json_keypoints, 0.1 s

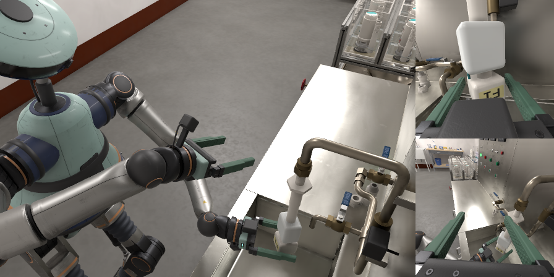R 537 49 608, 35 87 -35, 93 -38 0, 80. L 699 105 304, 98 22 0, 22 -98 0, 80. Camera 766 -509 1150, -36 68 -65, 88 47 1
{"right": {"points": [494.7, -55.4, 651.1, 490.5, 67.4, 608.5, 583.2, 29.8, 608.5]}, "left": {"points": [581.8, 78.6, 304.6, 709.8, 56.5, 304.2, 687.8, 153.8, 304.0]}}

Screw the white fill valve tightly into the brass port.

{"right": {"points": [495.0, -55.0, 651.4, 490.4, 67.6, 608.5, 583.2, 30.3, 608.5]}, "left": {"points": [579.4, 106.7, 305.1, 695.8, 49.0, 305.1, 702.4, 148.5, 305.1]}}
